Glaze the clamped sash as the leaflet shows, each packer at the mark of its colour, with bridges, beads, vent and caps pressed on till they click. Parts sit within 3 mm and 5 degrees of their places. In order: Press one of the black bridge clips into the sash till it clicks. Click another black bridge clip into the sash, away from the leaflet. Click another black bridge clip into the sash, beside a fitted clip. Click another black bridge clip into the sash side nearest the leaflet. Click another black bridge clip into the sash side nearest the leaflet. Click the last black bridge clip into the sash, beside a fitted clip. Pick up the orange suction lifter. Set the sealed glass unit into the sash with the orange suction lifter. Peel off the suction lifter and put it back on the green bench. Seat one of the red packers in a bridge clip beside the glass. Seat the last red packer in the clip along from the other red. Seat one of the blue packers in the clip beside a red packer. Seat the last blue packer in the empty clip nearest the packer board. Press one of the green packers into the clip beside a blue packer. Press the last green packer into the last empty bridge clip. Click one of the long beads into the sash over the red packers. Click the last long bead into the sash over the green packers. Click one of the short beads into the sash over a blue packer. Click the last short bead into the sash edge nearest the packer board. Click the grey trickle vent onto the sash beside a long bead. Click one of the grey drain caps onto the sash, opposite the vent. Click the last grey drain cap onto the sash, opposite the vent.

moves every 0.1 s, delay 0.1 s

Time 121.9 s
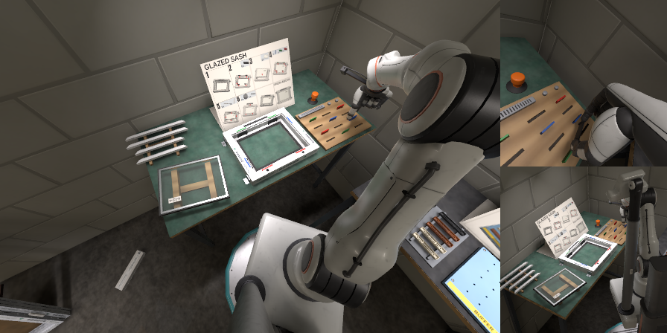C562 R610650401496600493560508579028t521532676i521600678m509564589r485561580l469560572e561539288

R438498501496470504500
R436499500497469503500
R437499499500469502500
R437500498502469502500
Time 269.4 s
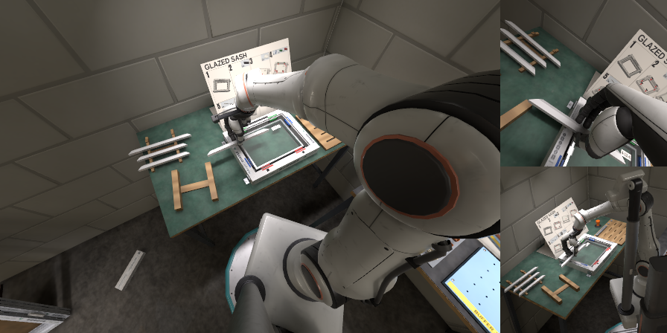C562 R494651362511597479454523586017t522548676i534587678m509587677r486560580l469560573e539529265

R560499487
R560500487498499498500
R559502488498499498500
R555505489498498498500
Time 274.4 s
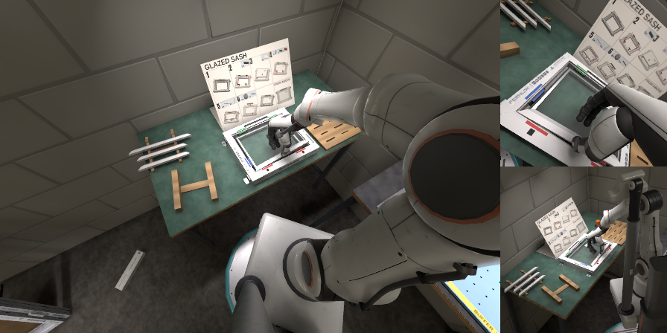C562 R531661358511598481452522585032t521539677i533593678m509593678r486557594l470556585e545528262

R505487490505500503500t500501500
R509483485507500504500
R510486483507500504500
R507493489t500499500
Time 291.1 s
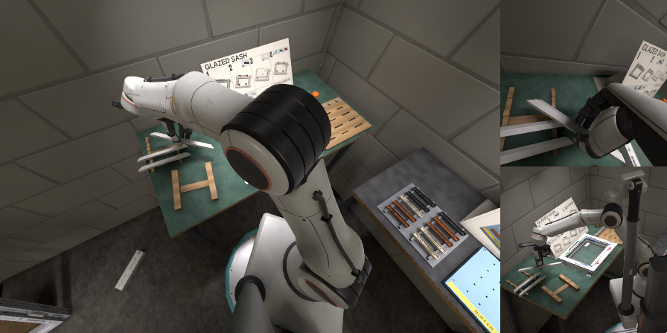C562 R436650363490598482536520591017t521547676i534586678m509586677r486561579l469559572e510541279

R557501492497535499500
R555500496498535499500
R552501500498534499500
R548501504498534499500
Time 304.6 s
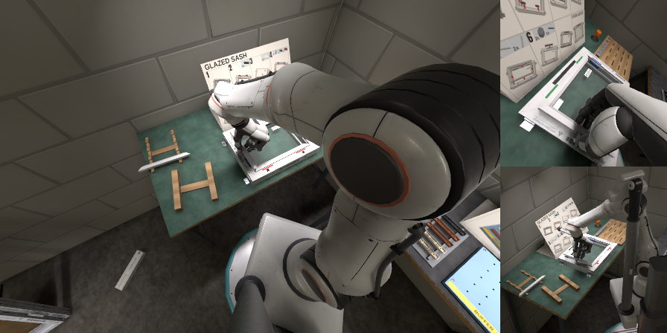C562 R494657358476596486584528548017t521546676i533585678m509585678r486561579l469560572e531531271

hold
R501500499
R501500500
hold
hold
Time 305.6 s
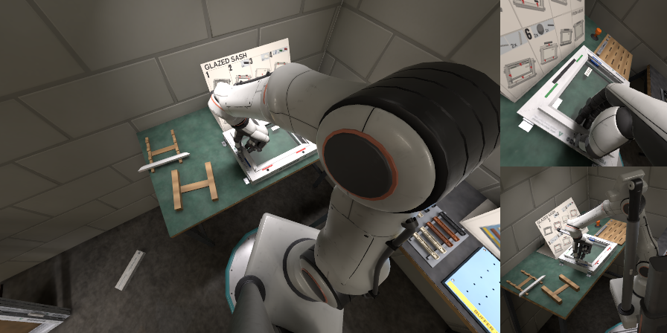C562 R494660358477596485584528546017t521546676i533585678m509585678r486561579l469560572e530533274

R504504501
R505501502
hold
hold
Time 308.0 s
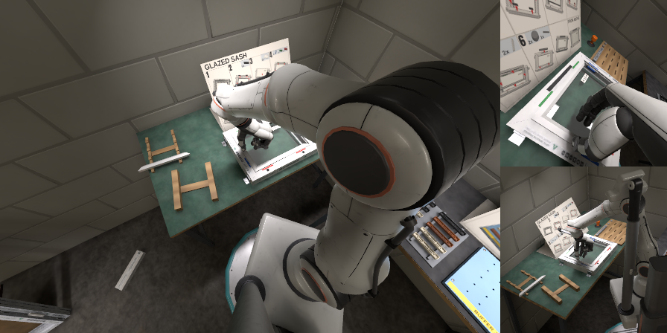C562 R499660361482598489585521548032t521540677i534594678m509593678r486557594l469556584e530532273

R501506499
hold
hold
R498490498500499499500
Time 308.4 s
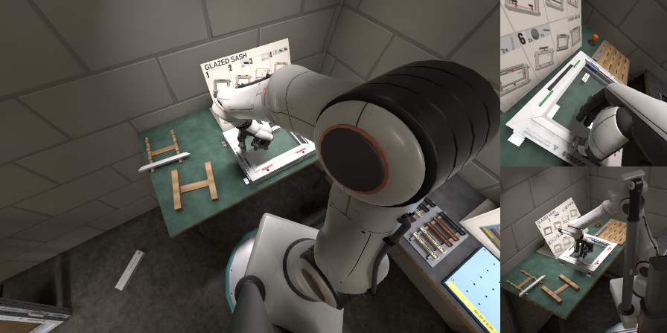C562 R499661361481598489585522548033t521539677i534593678m509593678r486557594l470556584e530532274

R493478497501497499500
R475477496501488498500
R456487494501480498500i500499500m500499500
R444495493501475498500
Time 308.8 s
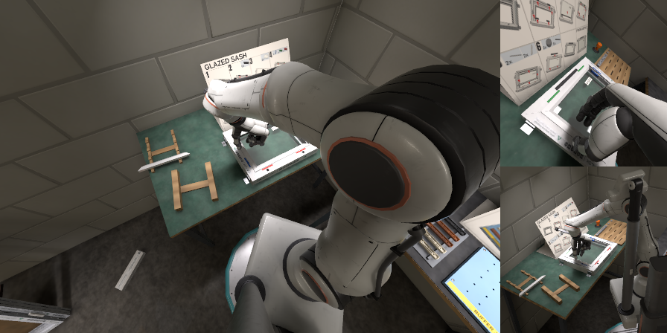C562 R489653360485598488576519562032t521540677i534593678m509593678r486557594l470556584e529532270

R442498492501473499500
R443498492502474500500
R442499492502474501500t500501500
R443499492501474501500
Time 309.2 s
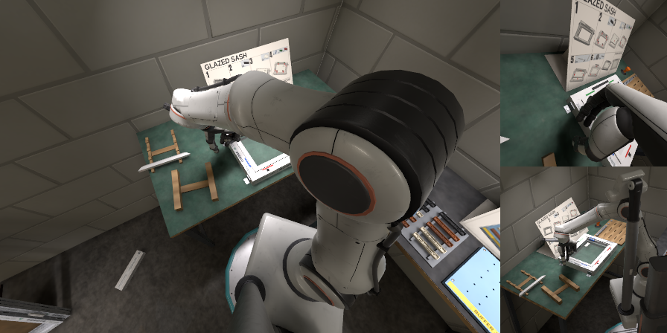C562 R463653357494599485546516587031t521540677i534593678m509592678r486557594l470556584e522534271

R443499492502473501500
R443498492502473502500
R443498491502474502500
R442499492502474502500
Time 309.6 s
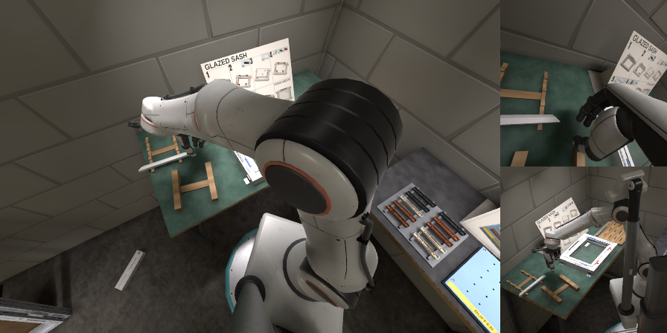C562 R439653353501599486508514599030t521541677i534593678m509592678r486557594l470556584e514537272

R442499492502474502500
R445501492502475502500
R451504492502477503500
R464511495501483503500
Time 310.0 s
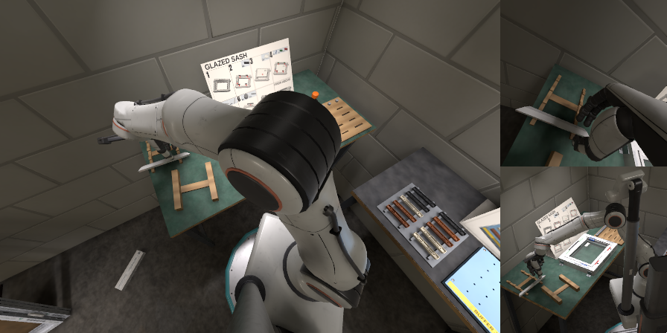C562 R415654350506599489471512595030t521541677i534593678m509592678r486557594l470556584e505542275

R477515497501489503500
R489511498
R498502500500499502500
hold
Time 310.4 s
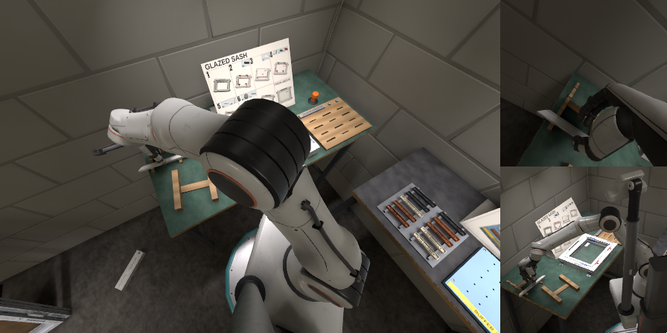C562 R408659349505599490461511591030t521541677i534593678m509592678r486557594l470556584e502545276

hold
hold
hold
R500509501498500500500
R499519502496500499500t500499500
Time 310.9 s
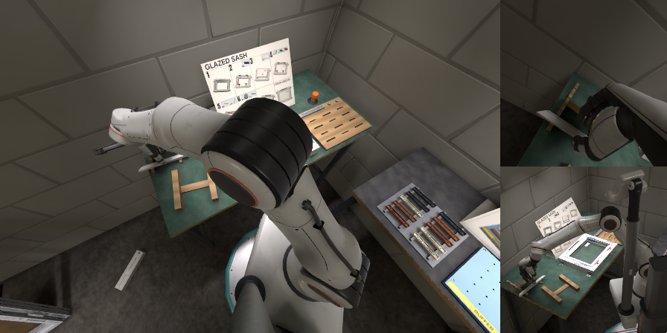C562 R408659350504599490461511591030t521541677i534593678m509592678r486557594l470556584e501545277

R499523502496500498500
R500519501496499498500
R500510500
R501502500t500503500i500497500m500497500
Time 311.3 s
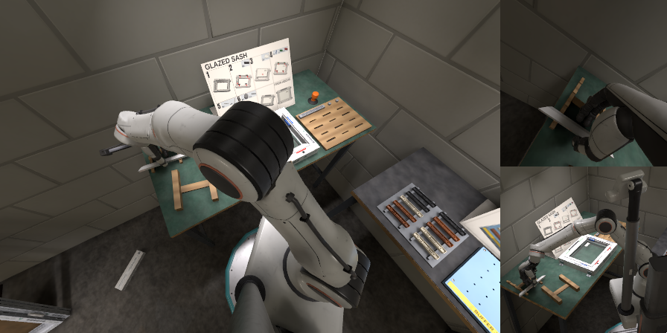C562 R408668350508598484461518590031t521540677i534593678m509592678r486557594l470556584e497550281

Rt500509500i500494500m500492500
Rt500510500m500495500
Rt500505500i500494500m500495500
Rt500501499i500498499m500499499
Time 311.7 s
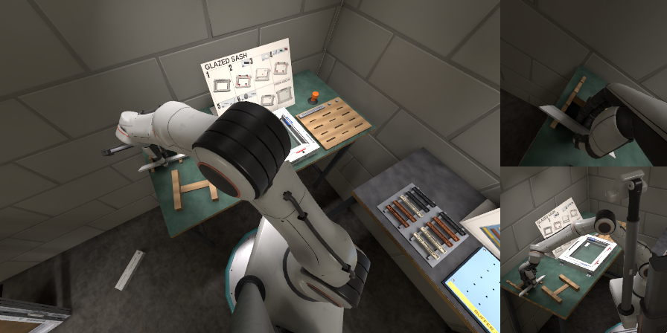C562 R408668350507598484460518590020t521546677i534588678m509587678r486557594l470556584e497549281

Rt500506498i499496499m500496499r500500498l500500499
Rt501513496i499495498m499494497r500500496l500500496
Rt502517495i498493498m499492497r500500496l501500496
Rr500500496l501501496
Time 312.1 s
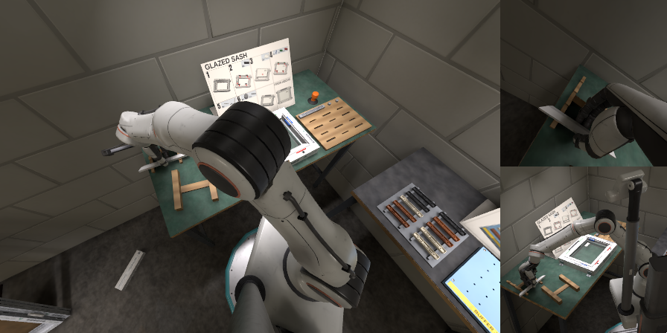C562 R408668350507598484460518590018t521547676i534586678m509586678r486557591l470556582e497549281

Rt502515496r500500496l501501496
Rr500500496
Rr500501496l500501497
R501496500r500501496l500501497
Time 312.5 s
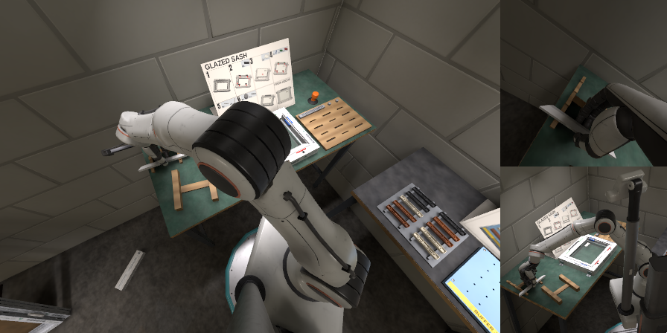C562 R408668350507598484460518590017t521547676i533587678m509586678r486557586l470557577e497549281

R501482500
R503467500t501514496i499492498r499501496l500501497
R513460503499496500500
R527463507498491499500
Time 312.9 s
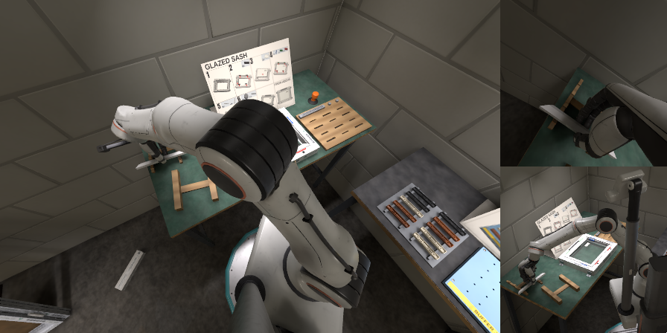C562 R409659350507598484460517590017t521548676i533587678m509586678r486558582l469558574e502545279

R544475513497485498500r500502498l500501499
R555489516496481498500
R560497517496480498500
R561499517496479497500r499502499
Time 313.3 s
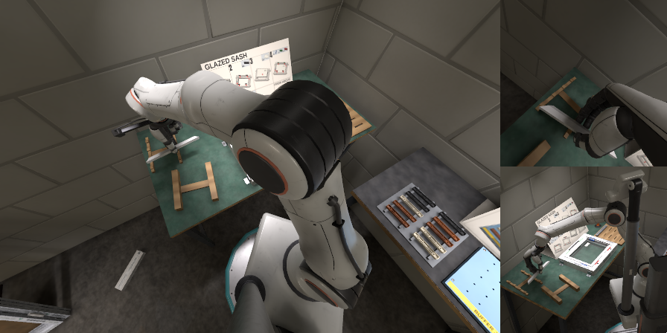C562 R429650356514598483440522577017t521548676i533587678m509586678r486560580l469560572e515539279

R562499517496479496500
R561499517497480496500
R561498517497480496500
R560499516497480496500
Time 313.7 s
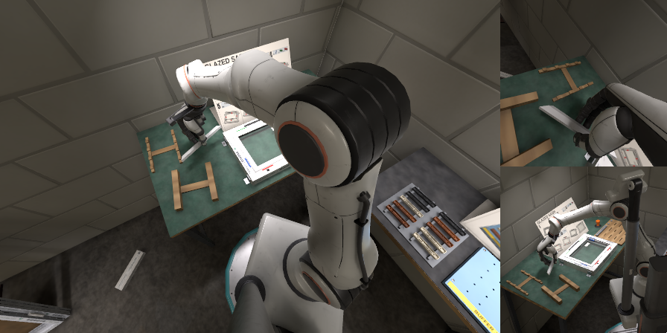C562 R456650363524596485421528554017t521548676i533587678m509586678r485561579l469560572e524537281

R561499516498479496500
R562499516498479496500
R562499516498479496500
R561499516499480496500
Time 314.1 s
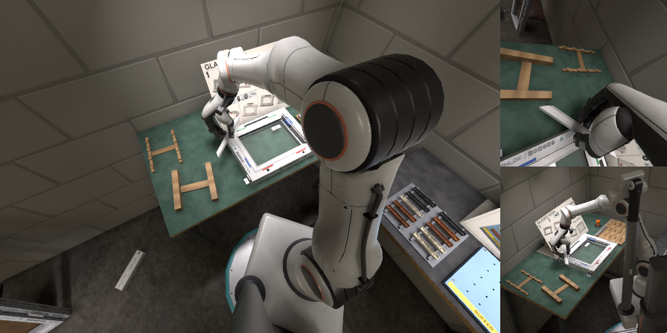C562 R483650371532594491409533526017t521548676i533586678m509586678r485561579l469560572e531537285

R561500515499480497500
R562500515499480498500
R564501515499479499500
R563500515499479499500
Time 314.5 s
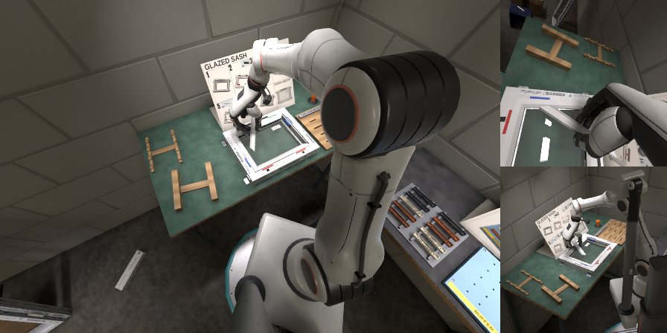C562 R509649378534594502406534497017t521548676i533586678m509586678r485561579l469560572e538538290

R564501516499479500500
R563502515499480502500
R561505515498481502500
R557508514497483502500
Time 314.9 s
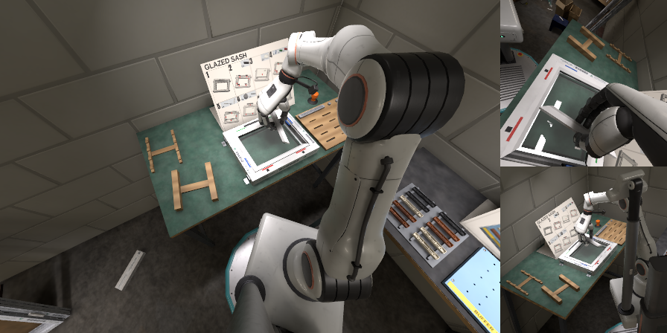C562 R536650386528595512411531467017t521548676i533586678m509586678r485561579l469560572e547543298

R539515509498488501500
R522520504499494500500
R508514501499498499500
hold
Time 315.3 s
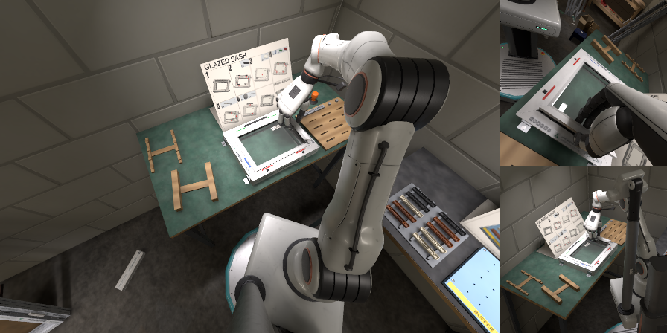C562 R550657389523596514416527453017t521548676i533586678m509586678r485561579l469560572e551548305

R500499499
hold
R501500499500500499500t500513496i499492497
R502504498499500499500
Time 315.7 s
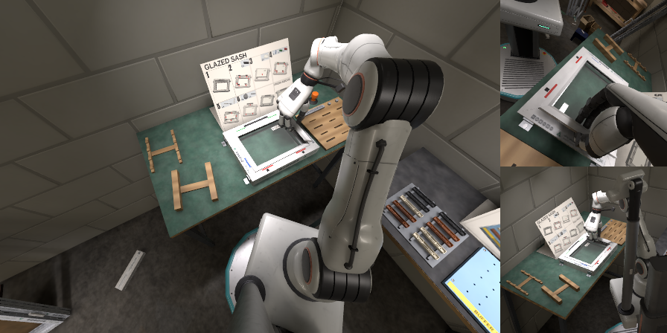C562 R550658389524596513416527453017t521548676i533586678m509586678r485561579l469560572e551548305

R502508498498500499500
R502509498
R501508498
R498505497
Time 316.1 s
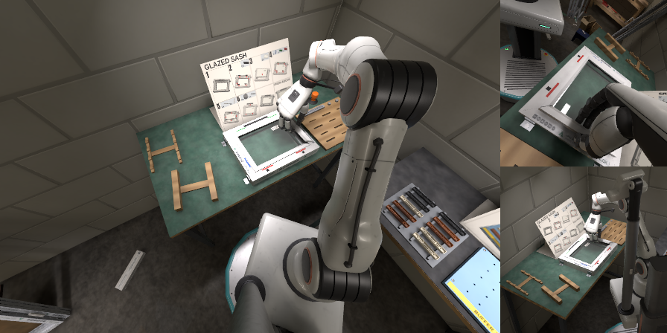C562 R551661389525596511417527452017t520547676i533586678m509586678r485561579l469560572e551550307

R496501497
R497500497
hold
hold
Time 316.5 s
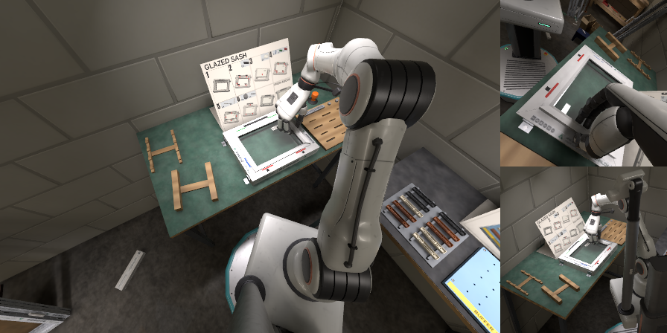C562 R550662388525596512417528452017t521547676i533586678m509586678r485561579l469560572e550550306

R499500498
R498500497
hold
hold
R501498498498499503500
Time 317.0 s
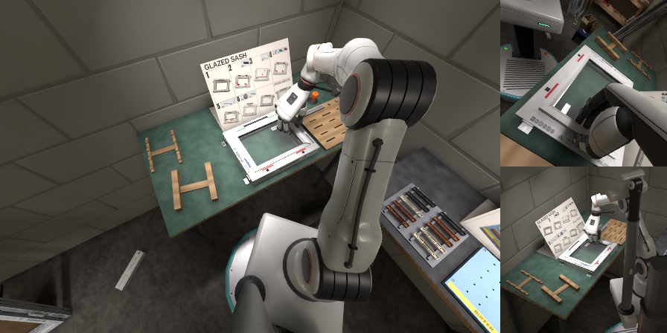C562 R549662388526596512417528452017t520546676i533585678m508585678r485561579l469560572e550549306

R502498497497498505500
R501498498497499503500
R500500498497500500500
hold
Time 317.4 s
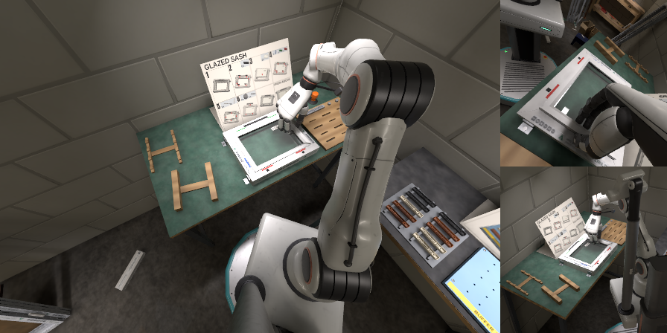C562 R550662388522597509417523450017t520546676i533585678m508585678r485561579l469560572e551551308

hold
R499500498
R499500499
hold
hold
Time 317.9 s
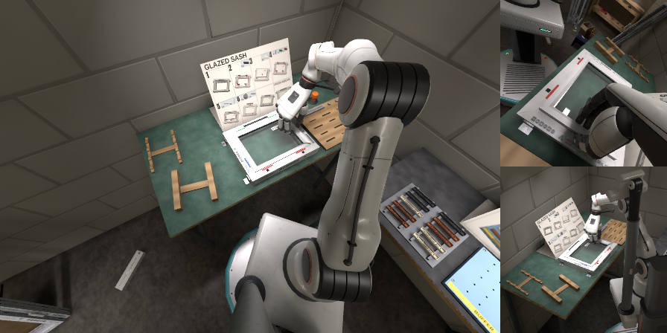C562 R550662388522597508417523450017t521546676i533585677m508584677r485561579l469560572e551552309

R499500499499501501500
R499500500498501502500
Rt501515496i499495499m500495498
hold
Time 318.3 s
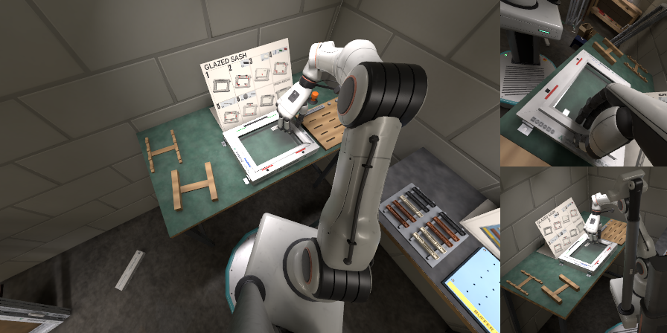C562 R550662388521598506416521450017t521546676i533585678m509584678r485561579l469560572e552553309

hold
R499500499501500501500
R500501499502500502500t501512497i500496498m500496498
Rt500504499i500499499m500499499
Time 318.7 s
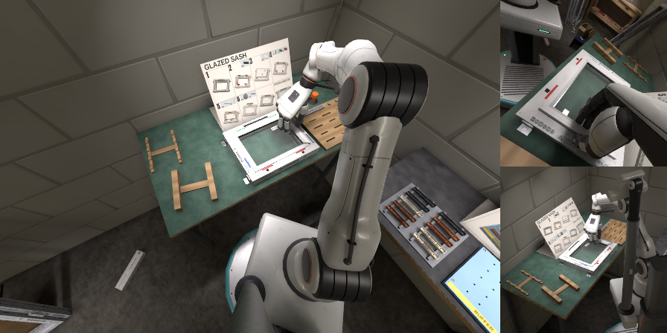C562 R550662388520598507416521451017t521546676i533585678m509585678r485561579l469560572e552552309

Rt500499500i500501500m500501500
R499501499t500498500m500501500
Rt500498500i500502500m500502500
Rt499498500i500503500m500503500
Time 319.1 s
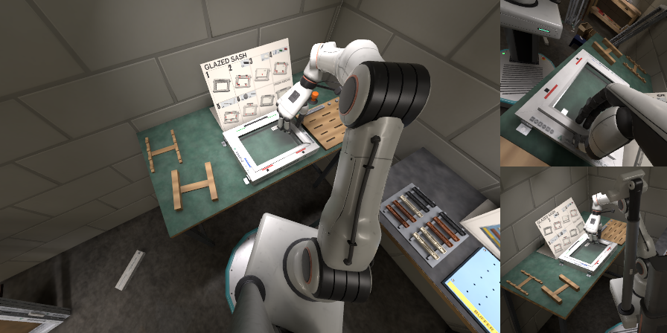C562 R549662388520598508416521451021t522543677i533586678m509586678r485561579l469560572e552552309

Rt499495500i500507500m500506500r500499502l500499502
Rt499495500m500506500l500500504
R501500499t499495500r500497508l500498505
Rr500498505l502497508
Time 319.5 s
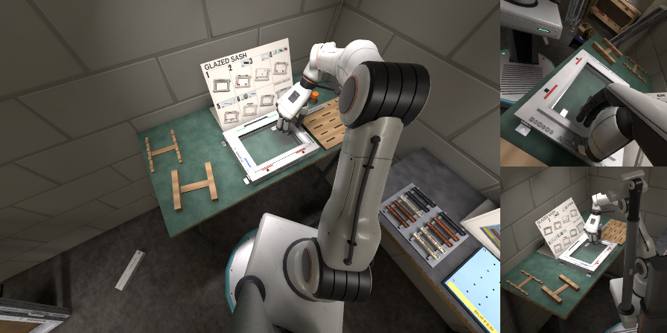C562 R549662388520598508416521451032t521539676i533593678m509593678r486559583l468559576e552552309

R502499499r501496506
R503494499503500500500r501497505l500500504
R504490499504501499500r500498504l500500503
R498489496t500502500r500500503
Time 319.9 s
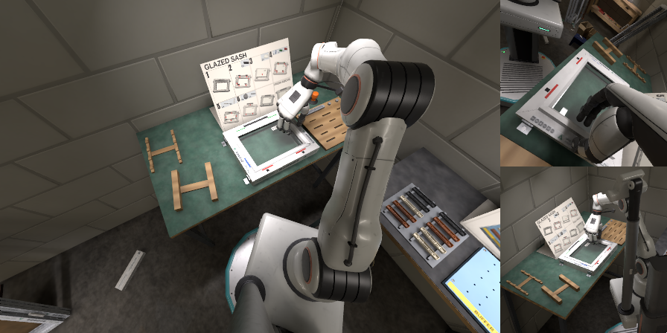C562 R550660388521597511415523452034t521537676i533593678m509593678r486555590l469557583e552550307

R492493494500500501500
R488497493500500502500r500501502l501499501
R489501492499500502500t500501500
R494504495
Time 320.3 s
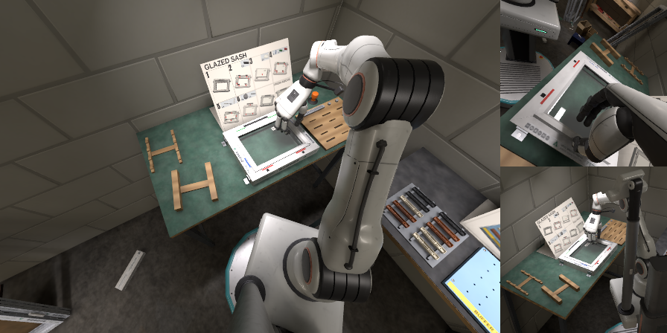C562 R546659386519598510415521452032t521539676i533593678m509593678r486556593l470555584e551548304

R498507498r500501501
R500509499
R501511498
hold
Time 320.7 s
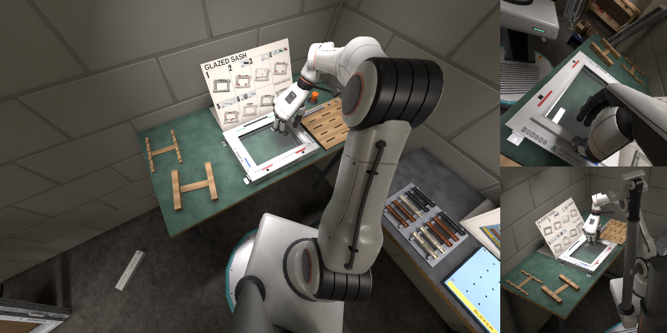C562 R545660386520597511415523453033t521539676i533593678m509593678r486557594l470555585e550548305

Rt500502500
hold
R501510499t500502501
R501509499
R500501499499499500500
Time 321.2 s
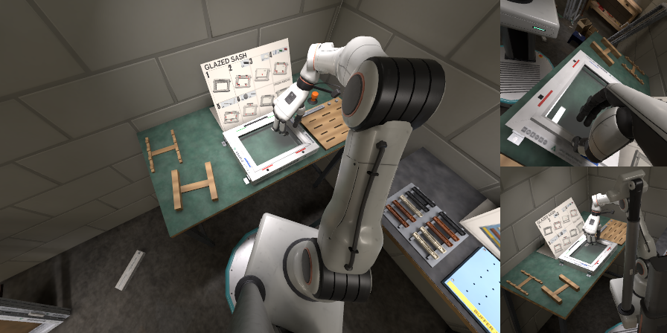C562 R545660386520597512415523453033t521539677i533593678m509593678r486557594l470555585e550547304

R502494499501499497500t500504500i500498500m500498500
R509494503504500493500t500505499
R516497508506500490500t501509498i500496499m500496499r499501497l500501497
R512500505t500499500i500499500m500499500r499500500l501500500
